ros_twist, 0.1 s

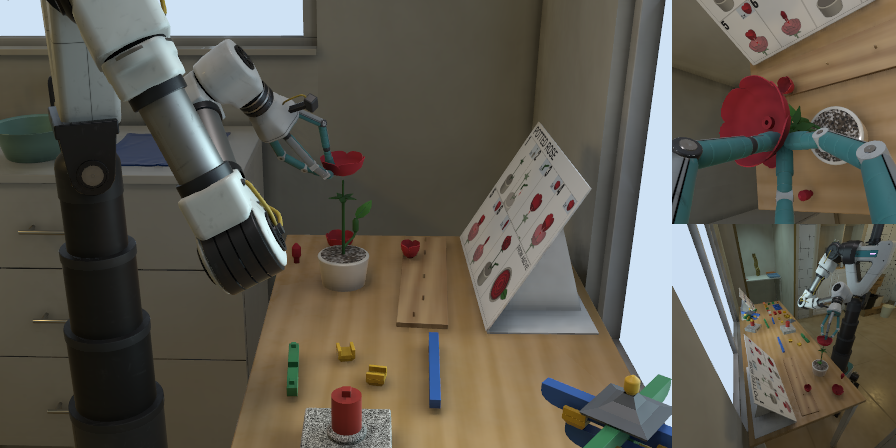R 419 38 237, 66 22 -72, -68 -24 -69, 1, tips 0 -8 199, 5 3 200, -5 4 200. Base. Camera -98 -1296 699, 35 86 -37, 93 -37 -1

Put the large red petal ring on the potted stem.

twist: {linear: {x: -0.009, y: 0.006, z: -0.029}, angular: {x: 0.00, y: 0.00, z: 0.00}}
gripper: {position: 0.000}
thumb: {thumb_x: 0.000, thumb_y: 0.000, thumb_z: 0.000}
index: {index_x: 0.000, index_y: 0.000, index_z: 0.000}
middle: {middle_x: 0.000, middle_y: 0.000, middle_z: 0.000}
cmd_vel: {linear: {x: 0.000, y: 0.000}, angular: {z: 0.00}}
